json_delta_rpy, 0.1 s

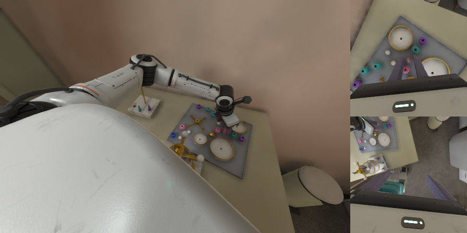R 326 -181 475, 0 0 -100, 0 -100 0, 128. L 577 114 53, 32 -20 -93, -53 -85 0, 34. Base. Head 45 49. Camera 126 55 565, 47 46 -75, 70 -71 0

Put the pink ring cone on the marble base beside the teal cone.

{"left": {"position": {"x": 0.4, "y": -0.1, "z": -3.6}, "rotation": {"roll": 0.0, "pitch": 0.2, "yaw": -0.1}, "grip": 0.00}}
